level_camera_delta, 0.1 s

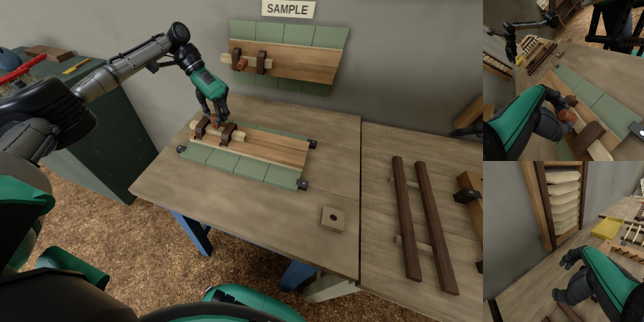R 533 324 344, -3 77 64, 100 0 5, 48, tips 15 15 125, 24 78 125, 6 78 125, -10 40 66, -21 39 59. L -99 362 482, 0 100 0, -81 0 59, 23, tips 16 -28 124, 24 -65 125, 6 -66 125, -10 -43 56, -22 -42 50. Base. Head 22 44. Camera 467, -3 77 64, 100 4 0

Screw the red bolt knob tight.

R500500500500500500501i500500500m500500500r500500499l501500500 L501500499499524501486t500499500i500501500m500501500r500500500l500500500 B500500500
